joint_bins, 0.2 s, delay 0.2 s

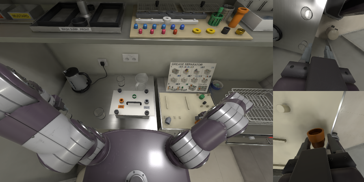R joints 54 61 38 62 0 20 18, 304 -521 16, -1 0 -100, -94 -33 0, 60. L joints 54 -10 27 120 1 42 -136, 216 400 362, 1 0 -100, -99 -16 -1, 44. Torso joints 942. Base. Camera 12 0 906, 55 2 -83, 3 -100 0

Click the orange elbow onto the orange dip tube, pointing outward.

128 128 128 128 128 128 128 163 128 128 128 128 128 128 128 119 128 128 128 128
